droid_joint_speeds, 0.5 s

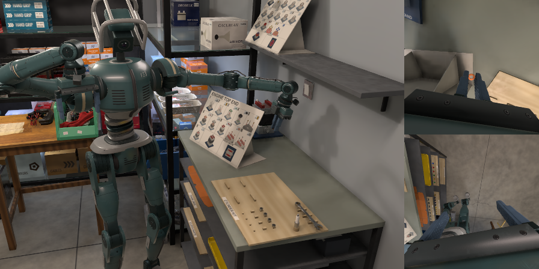R joints 135 63 -102 109 -61 111 -131, 360 -298 418, 0 0 -100, 0 -100 0, 110. L joints 75 66 -66 48 83 -107 59, 425 594 182, -19 -14 -97, 96 -23 -16, 15. Torso joints 486. Base. Camera 1550 -633 842, -75 53 -40, 57 82 1

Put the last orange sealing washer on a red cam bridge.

[0.00, 0.00, 0.00, 0.00, 0.00, 0.00, 0.00, 0.00, -0.25, 0.77, 0.01, 0.59, 0.08, 0.09, -0.12, 0.92, 0.000, 0.000, 0.000, 0.000]
